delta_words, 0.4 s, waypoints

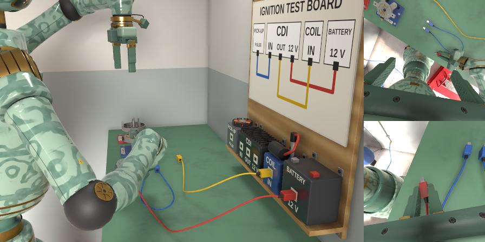R -172 444 950, -41 71 57, 79 -4 61, 15. L -182 115 1073, 0 100 0, 51 0 -86, 110. Base. Camera 1291, 0 26 96, 100 1 0

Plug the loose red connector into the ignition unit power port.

R right 31 up 51 away 3 tipaway 8 cw 20 tipright 14 close 15 L right 0
